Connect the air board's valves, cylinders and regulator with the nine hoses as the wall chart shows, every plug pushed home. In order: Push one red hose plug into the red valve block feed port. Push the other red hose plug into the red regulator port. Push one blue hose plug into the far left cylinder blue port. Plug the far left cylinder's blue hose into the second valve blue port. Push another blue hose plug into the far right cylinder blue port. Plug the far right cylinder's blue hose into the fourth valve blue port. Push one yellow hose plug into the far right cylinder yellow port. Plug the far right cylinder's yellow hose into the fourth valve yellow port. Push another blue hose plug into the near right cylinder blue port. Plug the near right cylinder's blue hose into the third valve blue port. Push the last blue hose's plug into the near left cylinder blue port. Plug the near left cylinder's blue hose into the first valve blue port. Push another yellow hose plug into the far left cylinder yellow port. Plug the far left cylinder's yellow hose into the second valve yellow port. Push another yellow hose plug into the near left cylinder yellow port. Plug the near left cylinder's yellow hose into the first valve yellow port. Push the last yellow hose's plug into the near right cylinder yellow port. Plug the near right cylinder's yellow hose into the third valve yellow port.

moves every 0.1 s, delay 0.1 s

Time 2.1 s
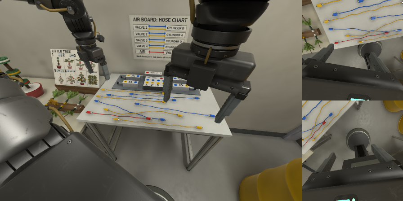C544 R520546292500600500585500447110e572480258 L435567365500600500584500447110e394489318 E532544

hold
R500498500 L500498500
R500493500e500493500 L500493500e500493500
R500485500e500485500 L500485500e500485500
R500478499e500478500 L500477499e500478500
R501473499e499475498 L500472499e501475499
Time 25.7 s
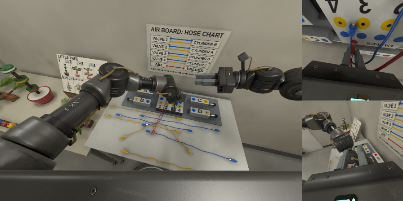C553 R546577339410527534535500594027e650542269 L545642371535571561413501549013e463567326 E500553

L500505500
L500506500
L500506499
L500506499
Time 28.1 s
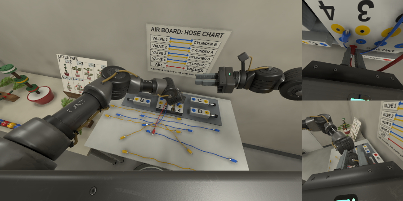C553 R546577339410527534535500594027e650542269 L546646371534572561413501549013e463569325 E500553

hold
hold
L499499499
hold
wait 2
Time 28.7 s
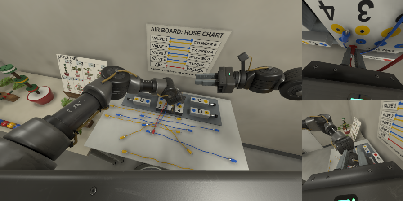C553 R546577339410527534535500594027e650542269 L545646371535572561413501549013e463569325 E500553

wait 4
L500499500500500500515
L500499500500500500511
hold
L499500499
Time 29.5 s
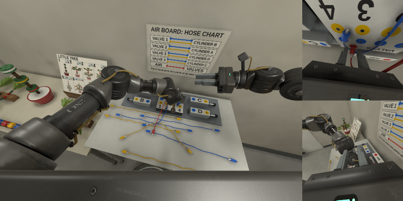C553 R546577339410527534535500594027e650542269 L546646371535572561413501549026e463569325 E500553

hold
L498495496
L496487491500501500500
L494483481500503500500
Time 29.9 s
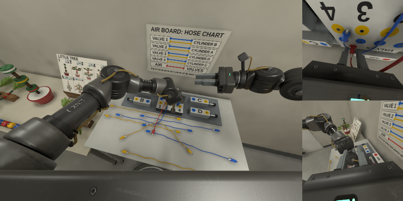C553 R546577339410527534535500594027e650542269 L545644369535572560413501549024e462568326 E500553

L493485472500505500500
L493490468500505500500
L495495469500505501500
L496499475500504501500
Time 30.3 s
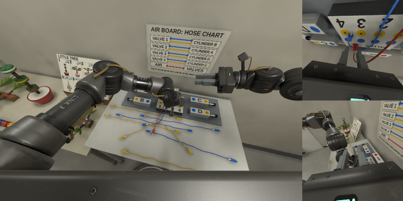C553 R546577339410527534535500594027e650542269 L542639358538571558416500555024e457565328 E500553

L498500481
L498500488
L499500492
L499500496
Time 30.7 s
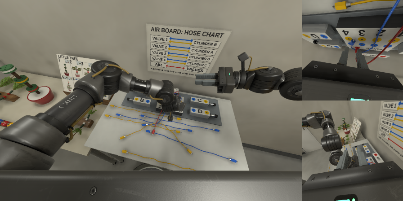C553 R546577339410527534535500594027e650542269 L542639353539572558417500556024e456565328 E500553

hold
hold
hold
hold
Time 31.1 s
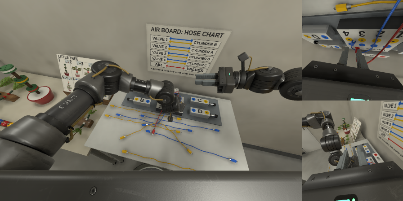C553 R546577339410527534535500594027e650542269 L542639352539572558417500556024e456566328 E500553

hold
hold
L503505504
L507510508
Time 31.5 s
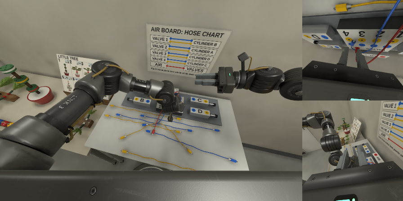C553 R546577339410527534535500594027e650542269 L542640352539572558417500556024e457566328 E500553

L508514510
L507514509501500499500
L505513507
L503511505
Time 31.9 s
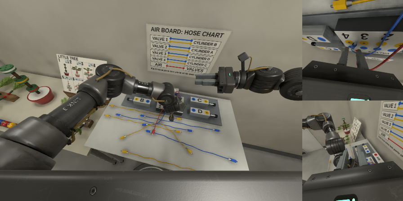C553 R546577339410527534535500594027e650542269 L545645356540571558417500556024e459569326 E500553

L501507502
L501504501
L500502500
L500501500500500500476
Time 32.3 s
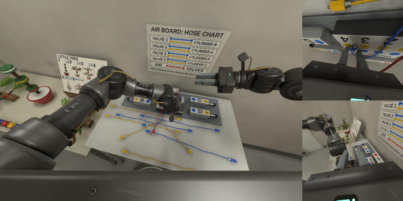C553 R546577339410527534535500594027e650542269 L545648357540571558417500556024e459570326 E500553

hold
hold
hold
hold
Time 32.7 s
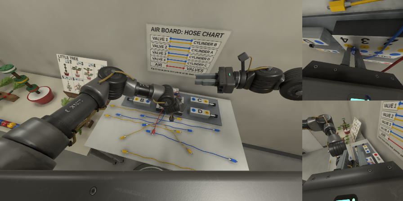C553 R546577339410527534535500594027e650542269 L545648357540571558417500556013e459570326 E500553

hold
L500488500
L499476501
L498461504
L496453507e494469507
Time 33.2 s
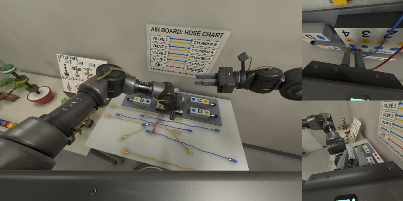C553 R546577339410527534535500594027e650542269 L545640357540571558417500556013e458566327 E500553

L492450515e490465508
L486453521e485465507
L476458523
L466462522
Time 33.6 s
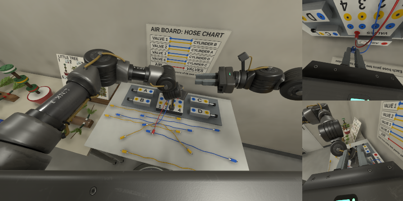C553 R546577339410527534535500594027e650542269 L540621364540571558417500556013e452553330 E500553

L457467515
L453469508500501500500
L452471501501503500500
L452472497502507499500
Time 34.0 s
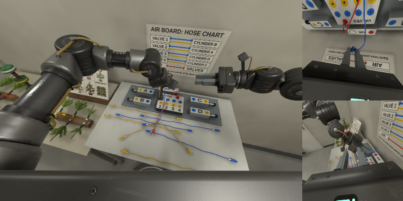C553 R546577339410527534535500594027e650542269 L523609368541571558418500557013e435544332 E500553

L453472493503515497500
L455470489504522495500
L457469485505529493500
L460468481506533491500
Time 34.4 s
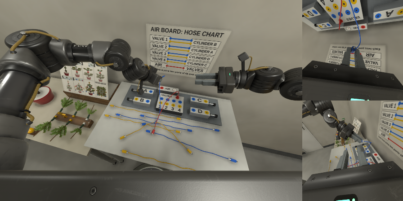C553 R546577339410527534535500594027e650542269 L506598364558565549435500576013e404542328 E500553

L462466478506536490500e421508465
L464464475505537489500
L465462472504537488500
L466459471502537487500
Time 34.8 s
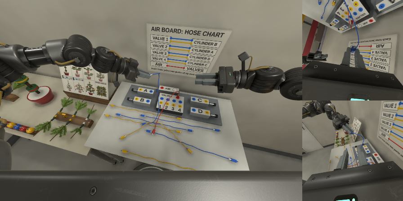C553 R546577339410527534535500594027e650542269 L491584355582553519477501597013e377544315 E500553

L469456471501536487500
L472453470499537488500
L476451470498537488500
L479449470497536489500
